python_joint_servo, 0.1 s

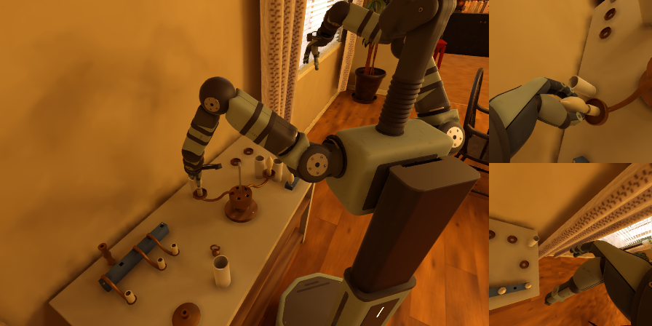R joints 148 -6 56 54 72 -37 -30, 553 -11 1332, 0 0 -100, 100 0 0, 81, tips 13 -11 103, 20 89 104, 5 90 105, -9 34 55. L joints 155 43 -48 111 -23 2 -52, 379 520 966, -1 1 -100, -99 -11 1, 24, tips 12 -21 104, 21 -58 105, 5 -57 105, -9 -36 47. Torso joints 794. Base. Camera -432 515 1642, 78 -18 -60, -25 -97 -2
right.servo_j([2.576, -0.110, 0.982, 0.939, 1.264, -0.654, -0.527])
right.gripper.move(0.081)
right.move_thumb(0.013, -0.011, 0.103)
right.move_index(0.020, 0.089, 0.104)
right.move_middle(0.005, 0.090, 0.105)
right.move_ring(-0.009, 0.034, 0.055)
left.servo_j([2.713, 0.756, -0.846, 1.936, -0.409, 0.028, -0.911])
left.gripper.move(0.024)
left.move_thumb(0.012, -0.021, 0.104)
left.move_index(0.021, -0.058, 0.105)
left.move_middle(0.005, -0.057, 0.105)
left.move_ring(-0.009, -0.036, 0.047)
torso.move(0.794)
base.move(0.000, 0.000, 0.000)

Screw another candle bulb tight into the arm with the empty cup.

right.servo_j([2.578, -0.109, 0.984, 0.943, 1.265, -0.651, -0.524])
right.move_thumb(0.013, -0.010, 0.103)
right.move_middle(0.006, 0.090, 0.105)
right.move_ring(-0.009, 0.034, 0.056)
left.servo_j([2.605, 0.826, -0.870, 1.702, -0.673, -0.357, -1.233])
left.gripper.move(0.009)
left.move_thumb(0.015, -0.040, 0.098)
left.move_index(0.019, -0.046, 0.102)
left.move_middle(0.005, -0.049, 0.102)
